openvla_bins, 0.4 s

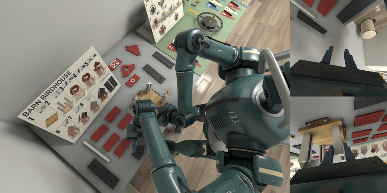R 47 81 749, -57 -7 82, -60 72 -35, 31. L -21 221 579, -8 86 50, 100 5 8, 36. Base. Camera 819, 10 -37 -92

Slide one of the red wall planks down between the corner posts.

131 128 124 128 128 128 84 128 128 128 128 128 128 84 128 128 128
